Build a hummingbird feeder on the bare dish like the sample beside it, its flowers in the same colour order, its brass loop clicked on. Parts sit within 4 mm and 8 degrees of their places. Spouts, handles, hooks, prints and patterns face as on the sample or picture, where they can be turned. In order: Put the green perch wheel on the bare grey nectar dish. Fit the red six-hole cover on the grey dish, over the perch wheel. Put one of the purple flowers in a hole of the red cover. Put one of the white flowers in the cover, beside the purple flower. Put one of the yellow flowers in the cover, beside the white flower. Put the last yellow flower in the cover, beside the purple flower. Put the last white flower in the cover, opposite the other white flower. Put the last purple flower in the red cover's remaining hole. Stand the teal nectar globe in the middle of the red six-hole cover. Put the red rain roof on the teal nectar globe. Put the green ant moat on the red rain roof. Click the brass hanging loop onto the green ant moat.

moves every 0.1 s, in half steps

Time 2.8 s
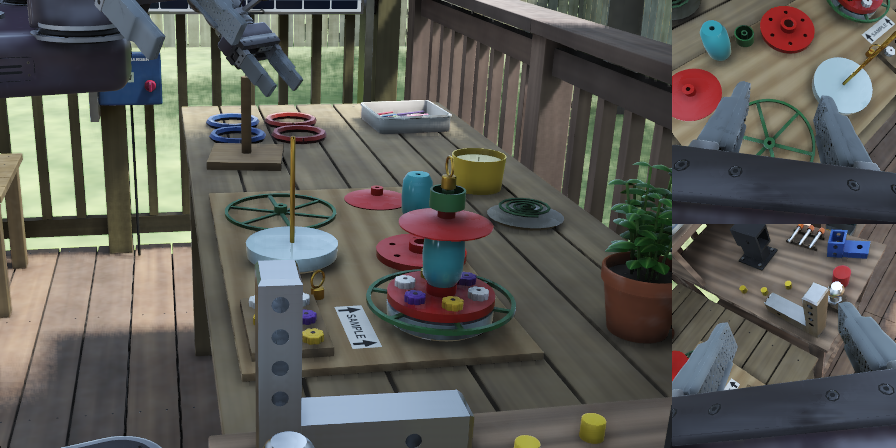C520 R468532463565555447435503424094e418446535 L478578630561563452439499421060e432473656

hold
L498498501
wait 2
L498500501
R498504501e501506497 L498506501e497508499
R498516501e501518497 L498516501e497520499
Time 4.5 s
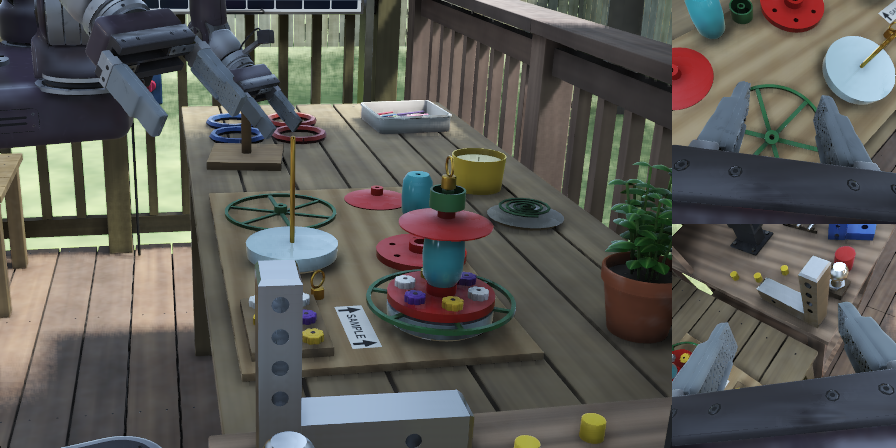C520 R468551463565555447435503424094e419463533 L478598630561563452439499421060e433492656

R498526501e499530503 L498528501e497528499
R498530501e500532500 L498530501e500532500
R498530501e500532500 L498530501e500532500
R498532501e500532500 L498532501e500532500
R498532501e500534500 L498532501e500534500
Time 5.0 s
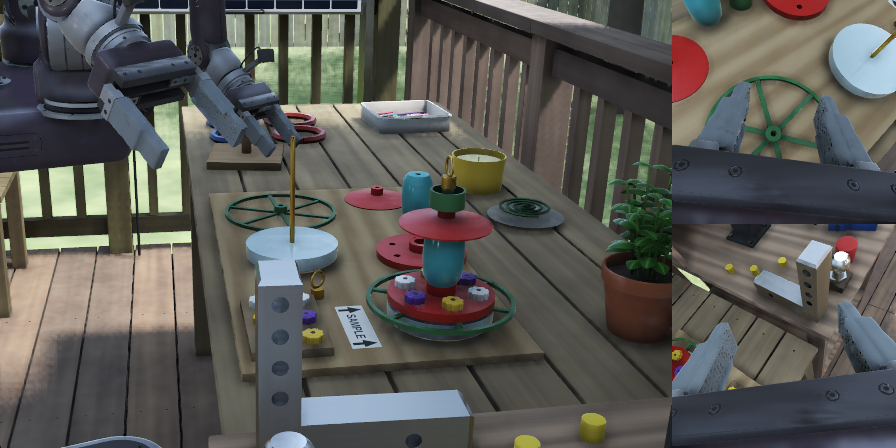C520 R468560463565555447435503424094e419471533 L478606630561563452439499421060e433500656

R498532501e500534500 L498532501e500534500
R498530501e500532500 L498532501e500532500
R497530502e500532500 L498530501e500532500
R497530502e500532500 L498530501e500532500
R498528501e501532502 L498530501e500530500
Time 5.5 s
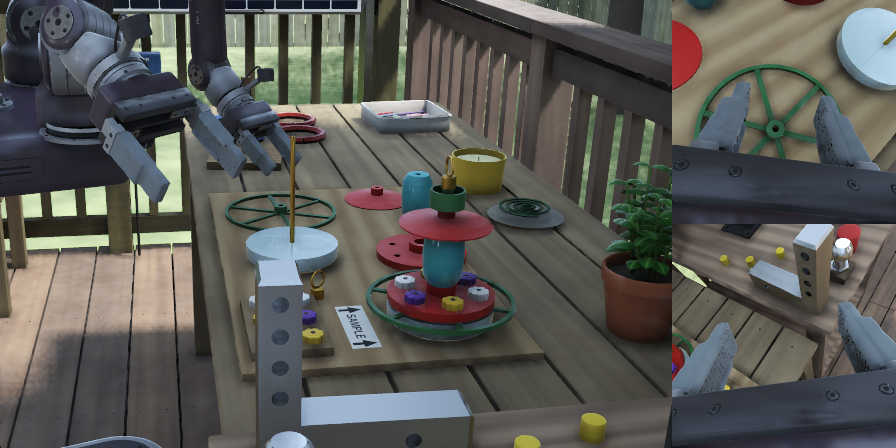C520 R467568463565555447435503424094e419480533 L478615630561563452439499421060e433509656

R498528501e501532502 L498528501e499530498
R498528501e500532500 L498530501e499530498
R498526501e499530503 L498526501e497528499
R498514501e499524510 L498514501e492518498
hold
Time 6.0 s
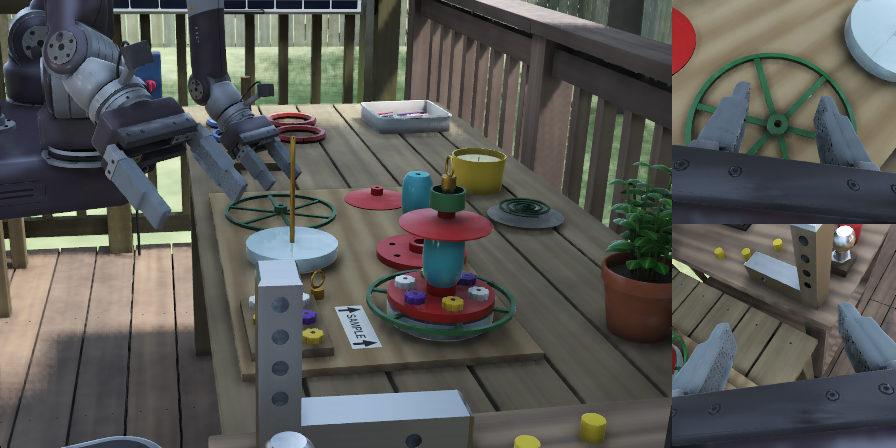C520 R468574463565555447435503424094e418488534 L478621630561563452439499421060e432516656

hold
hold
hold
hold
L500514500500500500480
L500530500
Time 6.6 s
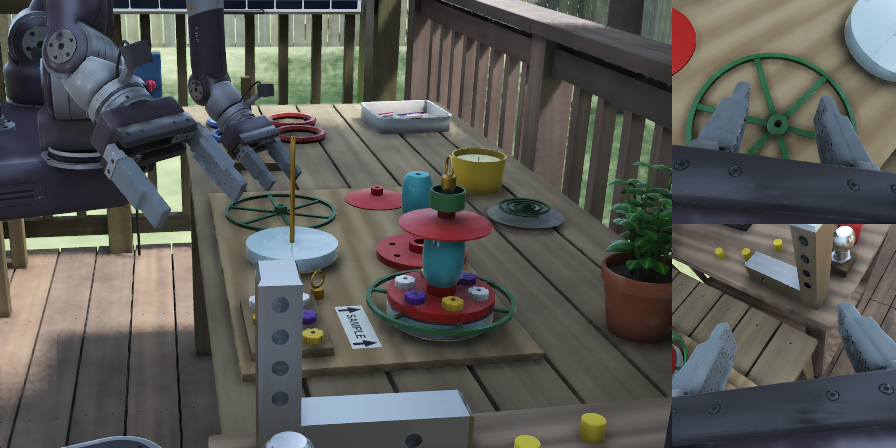C520 R467574463565555447435503424094e418488535 L478622630561563452439499421053e432516656

L499542498
L499546498
L500542500
L498532501
L498518501
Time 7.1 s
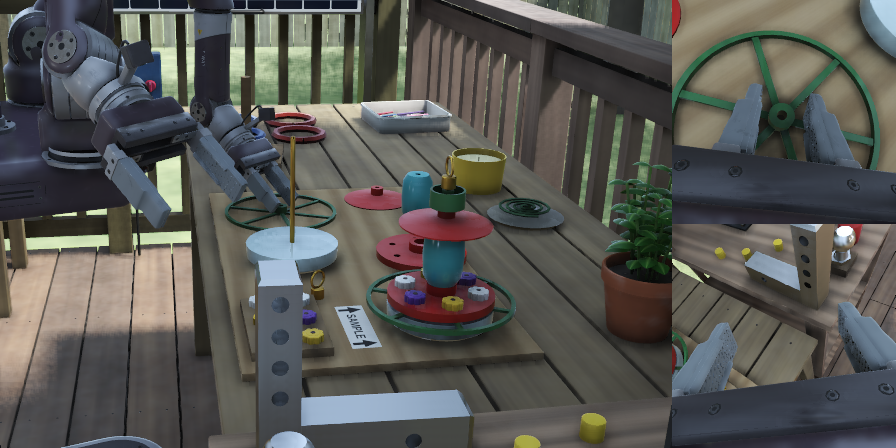C520 R468574463565555447435503424094e418488535 L478632630561563452439499421040e437527657

hold
hold
L498502501501500502470
hold
L497502502
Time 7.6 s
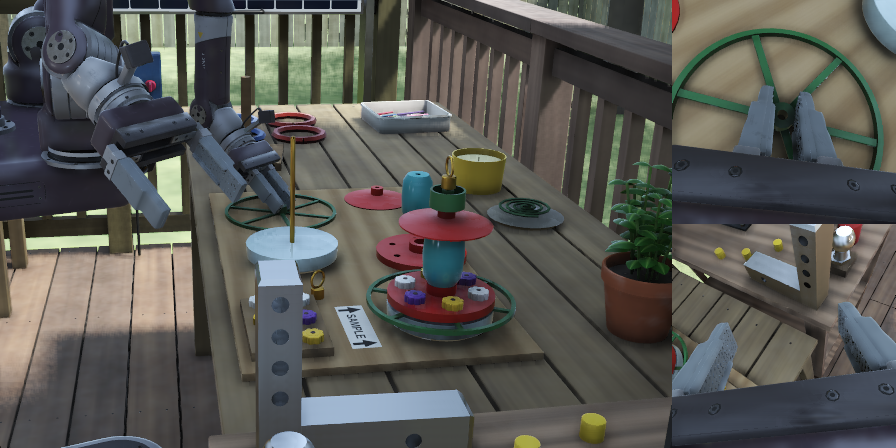C520 R467574463565555447435503424094e418488535 L479633630561563452439500421021e437527657

hold
R499498503
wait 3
L498486501
L498466501500500500500
R498498501 L501436497
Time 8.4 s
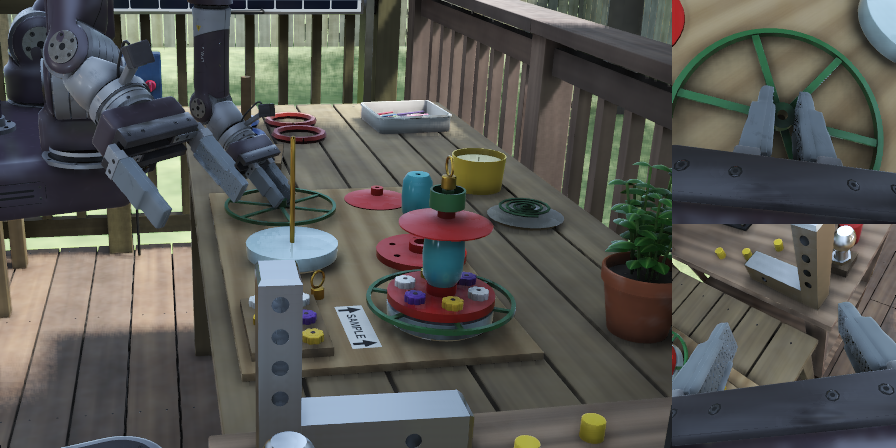C520 R468574464565555447435503424094e418488535 L478628630561563453439500421021e436524656

L499414494500502500500
L499400487500504500500
L500396479
L503396469500504500500
L504400459500504500500
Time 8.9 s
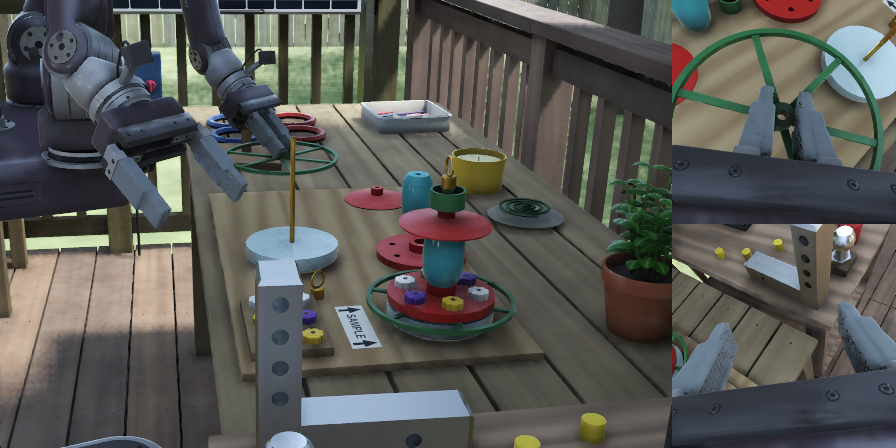C520 R468574464565555447435503424094e418488535 L479603625560564452437500422021e422503649

L506404449500504500500
L508410441497504499500
L509418431497504499500
L509428422500504500500
L511440414500504500500
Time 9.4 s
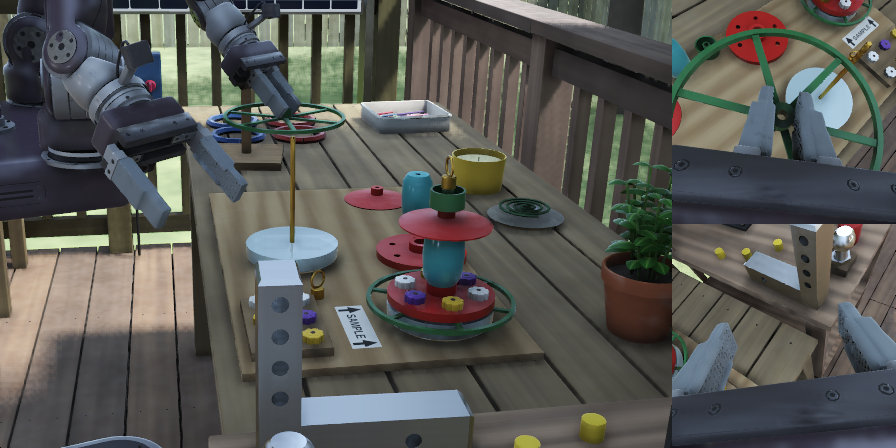C520 R467574463565555447435503424094e418488535 L482582607559564451435500424021e408490638

L513448408499504498500
L513462404497504499500
L512476402498504501500
L511494405
L511508414499504498500
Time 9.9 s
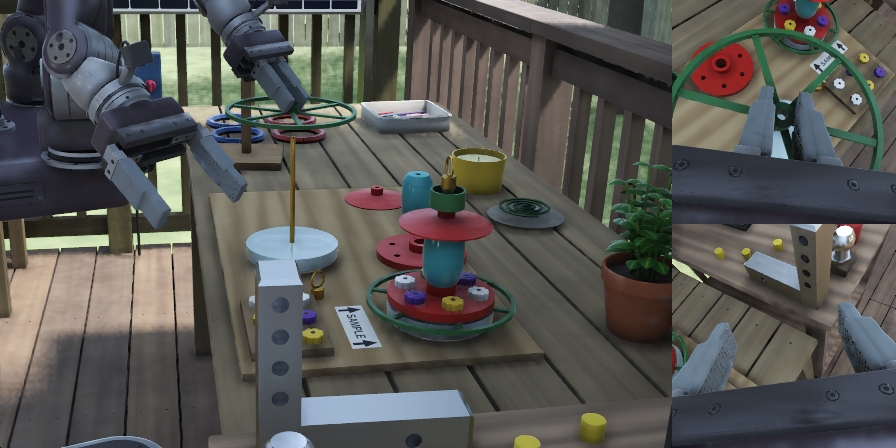C520 R467574463565555447435503424094e418488535 L486576582557564449433500425021e405489628

L507518439
L504520466
L502514487
L501506497
hold
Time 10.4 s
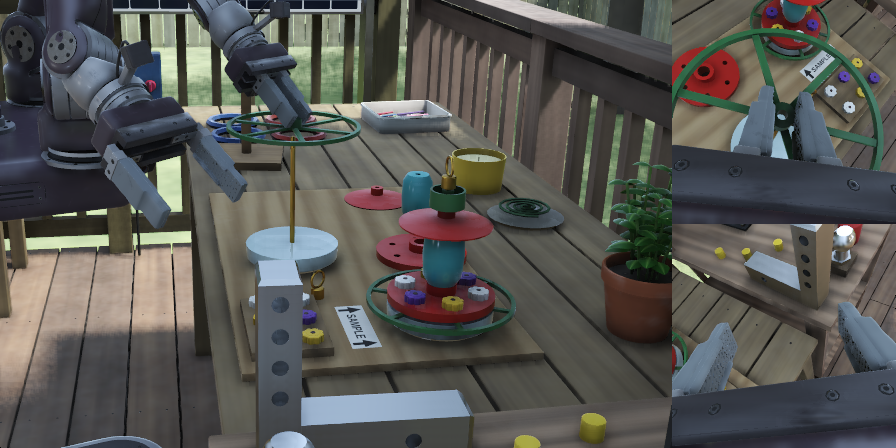C520 R467574463565555447435503424094e418488535 L487579575557563448432500426021e409492623

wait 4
L500500504
hold
L499498503
hold
hold
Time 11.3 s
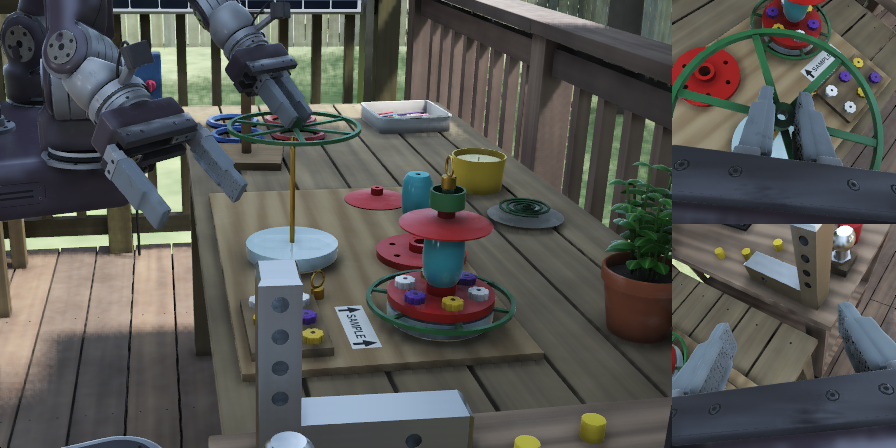C520 R467574463565555447435503424094e418488535 L487579575557564448432500426021e409492623

L497508502
L497516502499502503500
L497518504
L499518503
L498528501
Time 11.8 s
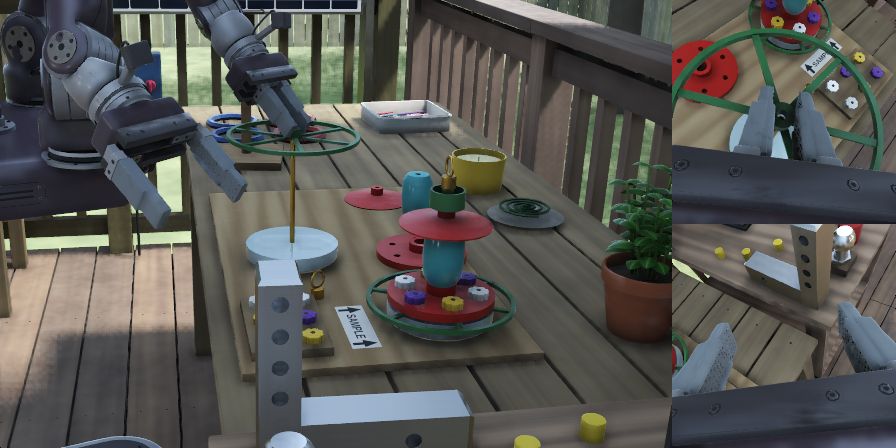C520 R467574463565555447435503424094e418488535 L487584575556564447432499427021e412494622

L498538501
L498556501
L499572503
L499584503
L499586503
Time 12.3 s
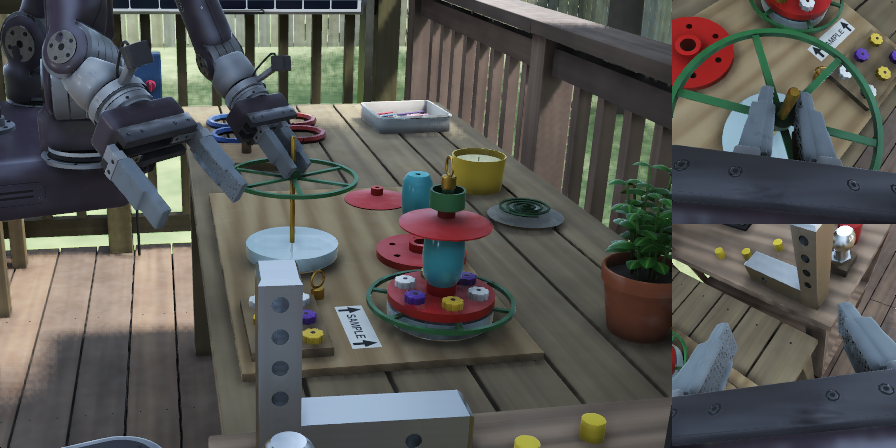C520 R467574463565555447435503424094e418488535 L487601575556564447432499427021e420503619

L498586501
L498586501
L498580501
L498572501
L497552504
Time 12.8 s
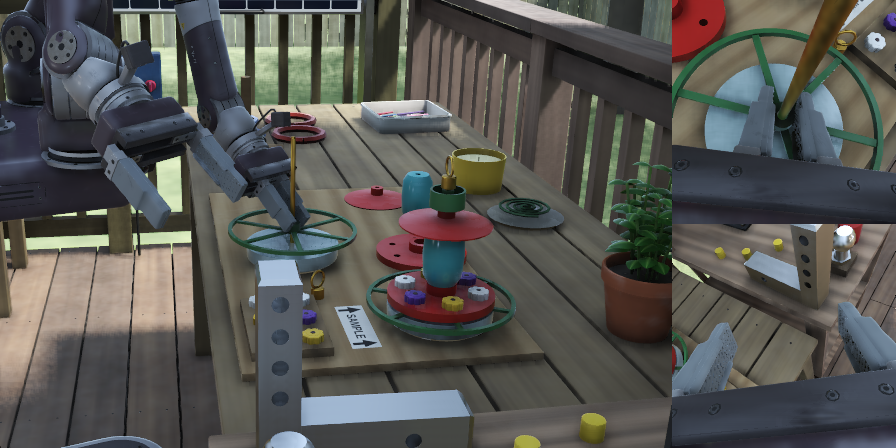C520 R468574463565555447435503424094e418488535 L486623575556564447432499427021e431519615

L497532504500498500515
L498512501
L498504501500500500500
hold
hold
hold
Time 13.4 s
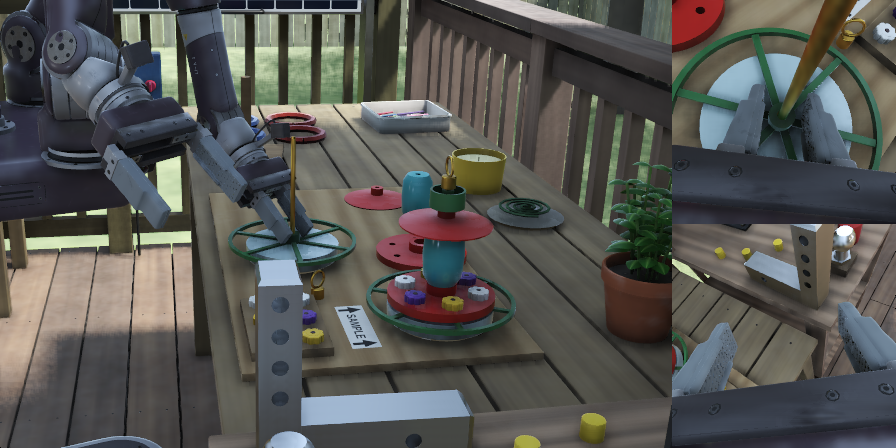C520 R467574463565555447435503424094e418488535 L486625575556564447432499427036e433523614

L490490508
L484482516
L479478521
L482478526
L498480547501500502500
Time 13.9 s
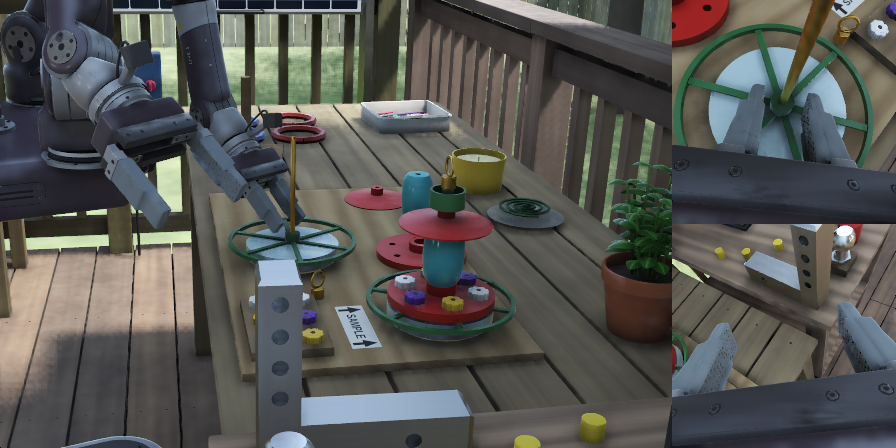C520 R467574463565555447435503424094e418488535 L483622579556564447432499427036e431518617

L522486564504500503500
L553490555505500504500
L582496532505500504521
L598498507505502504500
L599502493
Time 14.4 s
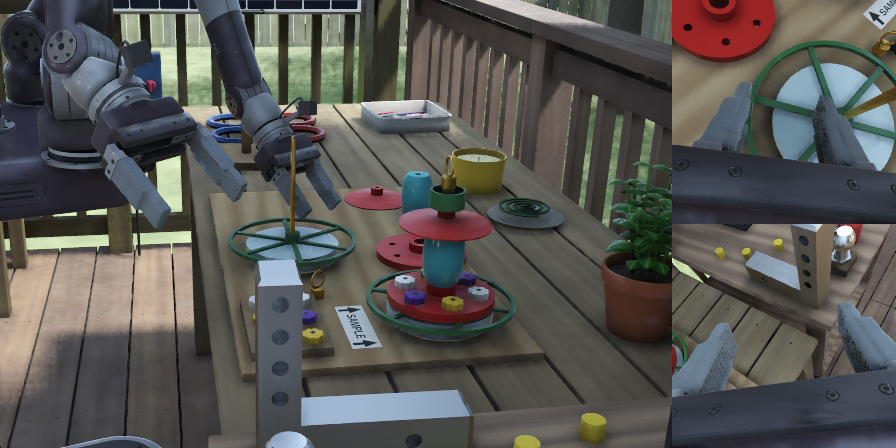C520 R468574463565555447435503424094e418488535 L498620589553568449431499427057e436519625

L601502488504500503500
L600502486504498503500
L600504486504496503500
L598506482504496503500
L593508478502496503500
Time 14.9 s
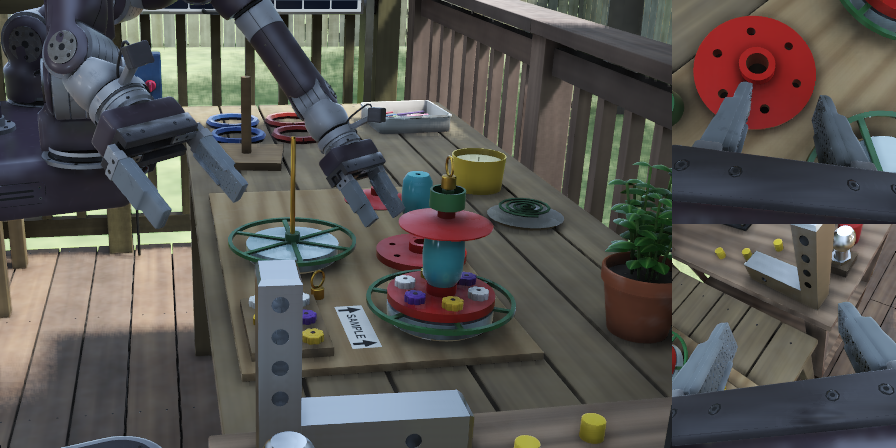C520 R468574464565555447435503424094e418488535 L524622586551571452432499427057e446532623

L583510477501498502500
L561508482503500501500
L539504488
L518500492
hold
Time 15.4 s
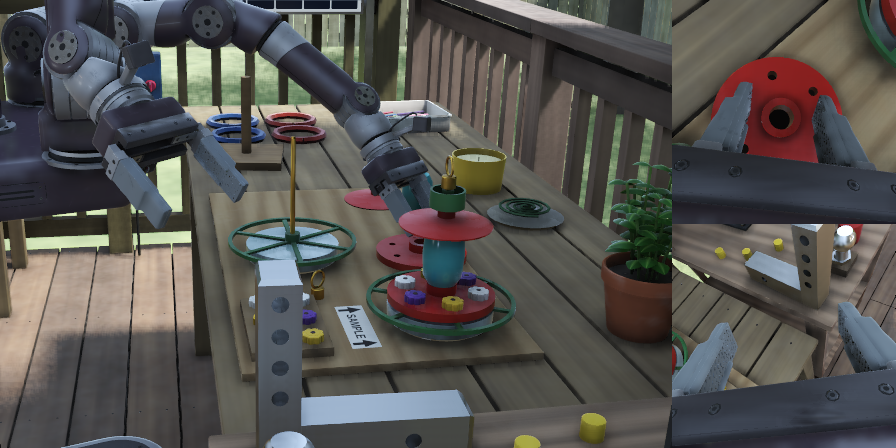C520 R468574464565555447435503424094e418488535 L539624582550573453432499426057e450548622

hold
hold
hold
hold
L497498499
L496498497
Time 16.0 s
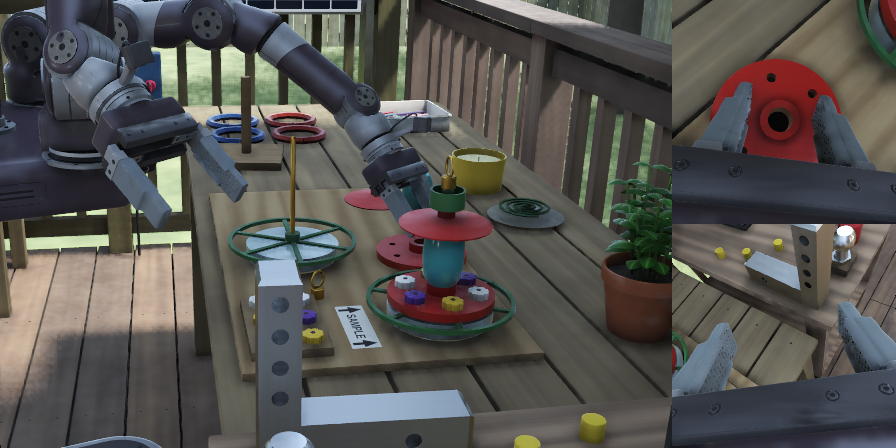C520 R468574464565555447435503424094e418488535 L539624582550573453432500426057e450548621

hold
hold
hold
L495512503
L495526503500502500500
L495534503
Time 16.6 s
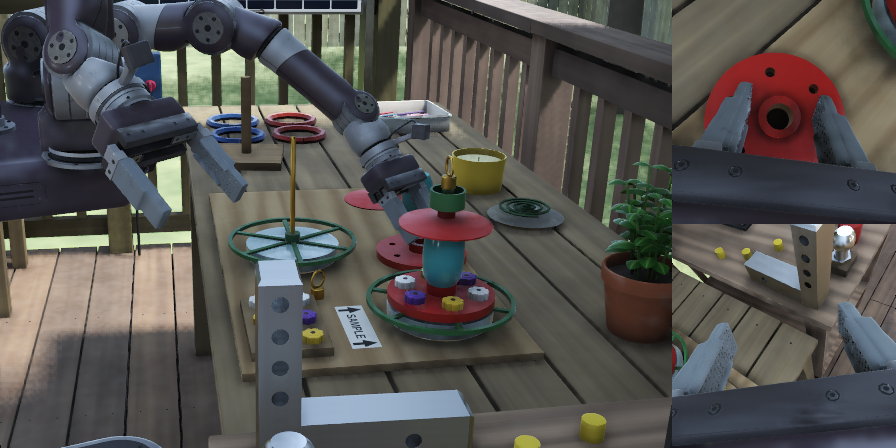C520 R468574463565555447435503424094e418488535 L538628582550573453432499427057e451550621

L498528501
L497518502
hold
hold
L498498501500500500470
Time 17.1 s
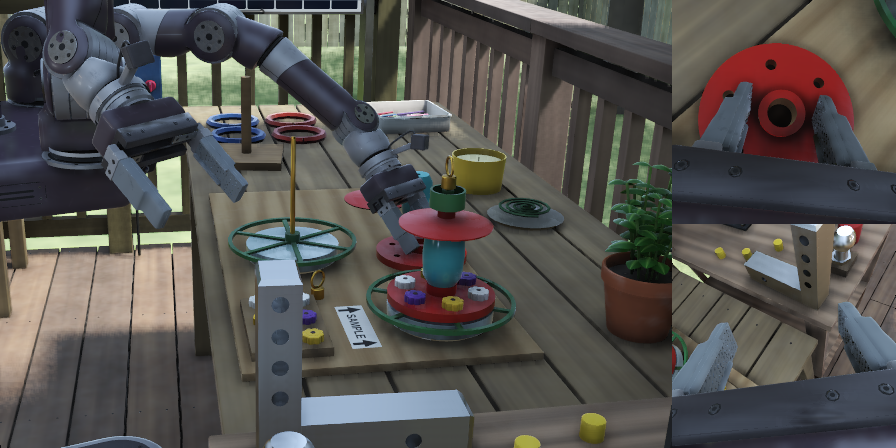C520 R468574464565555447435503424094e418488535 L538631582550573453432499427057e451553621

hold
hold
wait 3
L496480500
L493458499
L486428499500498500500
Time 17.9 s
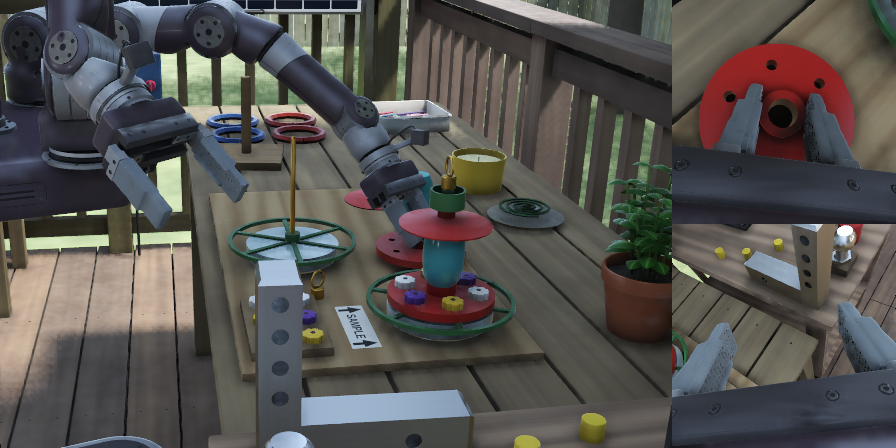C520 R468574464564555447435503424094e418488535 L538628582550573453432500427041e451550621

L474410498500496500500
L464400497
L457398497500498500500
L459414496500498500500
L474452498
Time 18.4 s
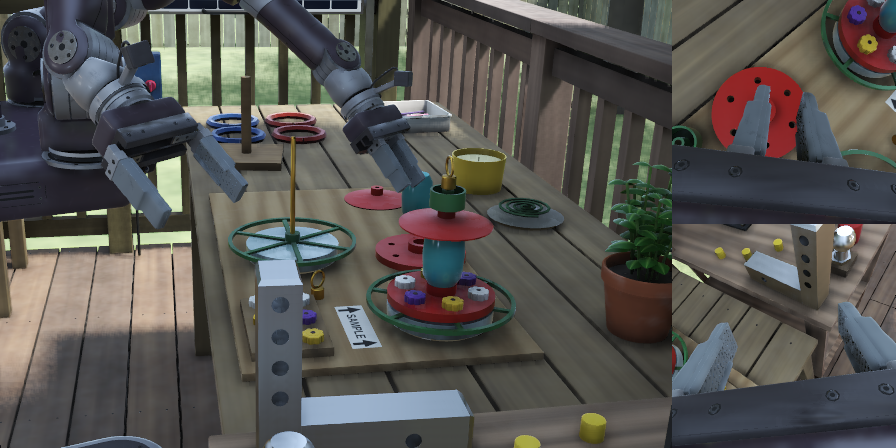C520 R468574463565555447435503424094e418488535 L530604581552572454434500425027e443525621

hold
hold
L501500502
L504510503
L511524503500500500530
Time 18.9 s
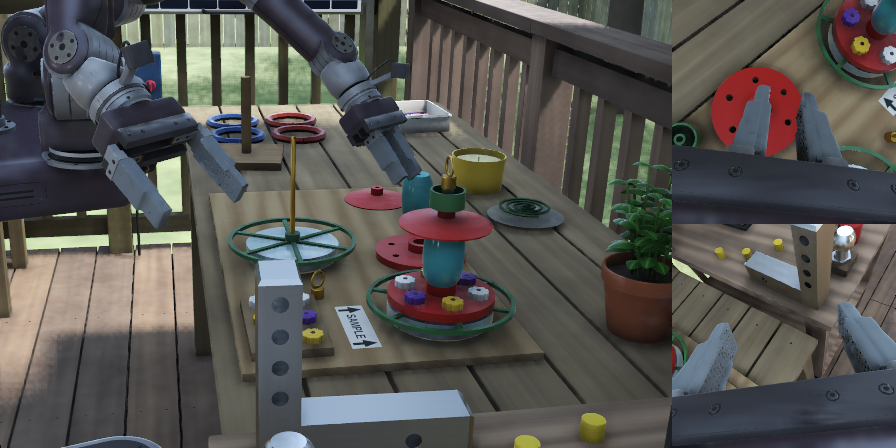C520 R468574463565555447435503424094e418488535 L530603581552573454434500425027e442524621

L521546504500502500500
L528562505
L531570506499502498500
L528566505499502498500
L518552504500502500500
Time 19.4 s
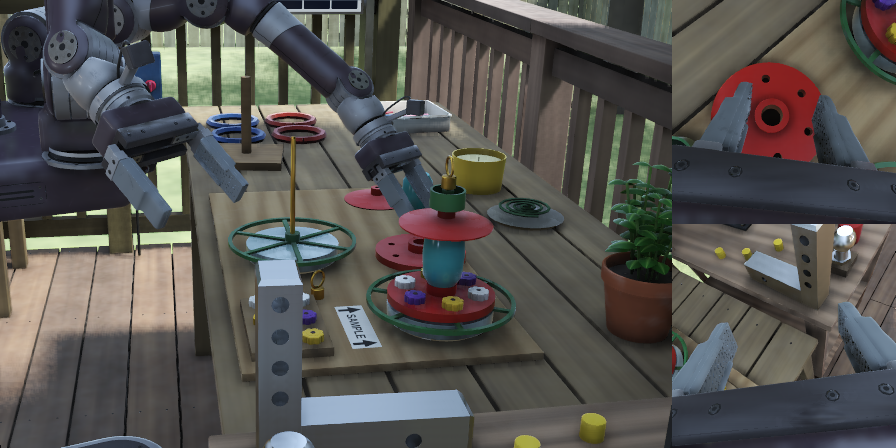C520 R468574464565555447435503424094e418488535 L537619581550573453433499426057e449541621

L511534503
L505516502
L500504500499500498500
hold
hold
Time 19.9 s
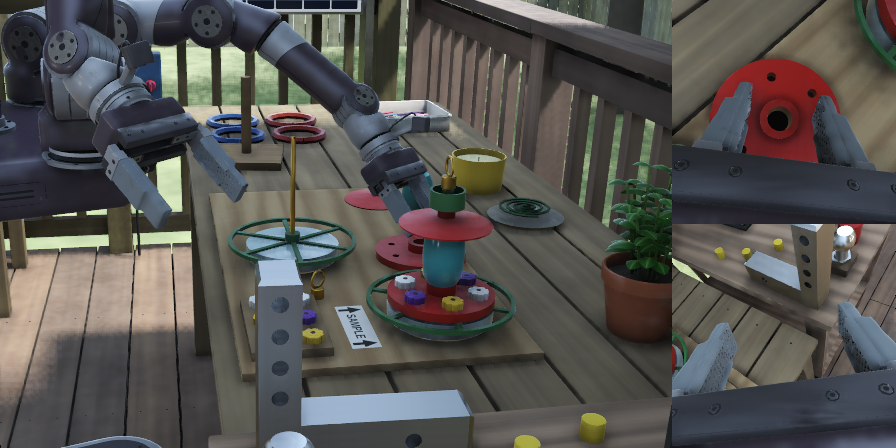C520 R468574464565555447435503424094e418488535 L538624582550573453432499427057e450547621

L498512501
L498528501
L497534502
L498530501
L498518501
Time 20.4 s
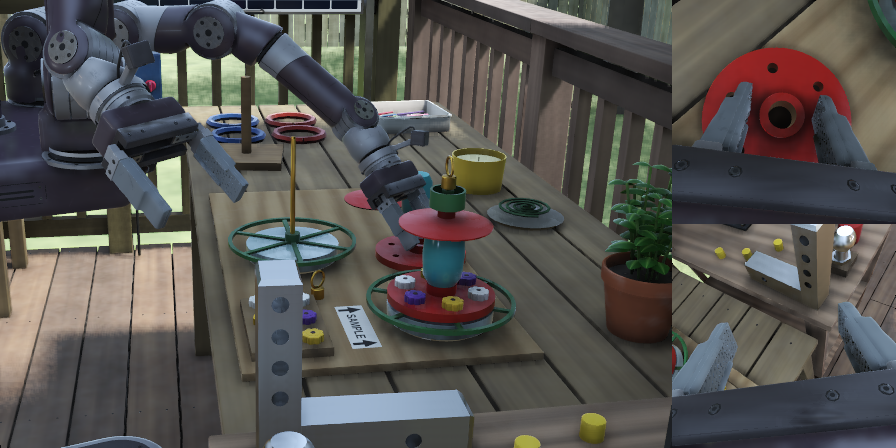C520 R468574464565555447435503424094e418488535 L538630582550573453432499427057e451552621

hold
hold
L497498502500500500470
hold
hold
